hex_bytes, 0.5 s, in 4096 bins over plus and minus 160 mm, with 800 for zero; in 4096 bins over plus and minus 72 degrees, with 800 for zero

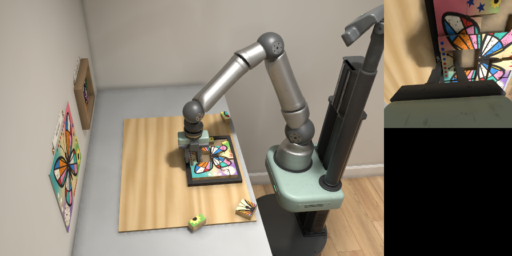R 11 1027 1076, 0 100 0, 99 0 11, 34. Base. Camera 1066, 0 63 78, 100 -1 0

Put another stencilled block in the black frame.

5407D56138007FD767617800800800
